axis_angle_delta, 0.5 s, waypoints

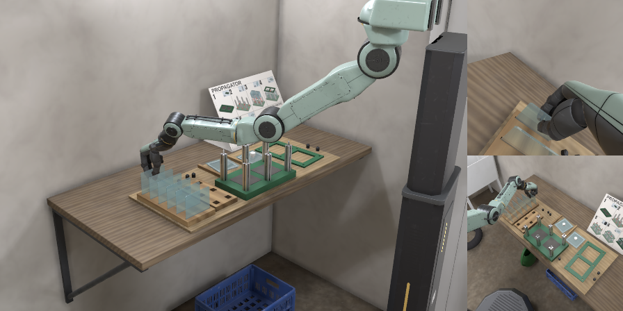R 849 120 957, 0 0 -100, 97 -25 0, 0, tips 20 48 149, 30 65 150, 8 65 150, -13 49 76. Base. Camera -383 1640 1913, 46 -79 -41, -86 -50 0

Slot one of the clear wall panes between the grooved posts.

position: -0.7 -1.9 5.3; thumb: 0.1 1.5 -0.5; index: -0.1 -0.8 -0.3; middle: -0.1 -0.9 -0.4; ring: 0.0 0.1 -0.5
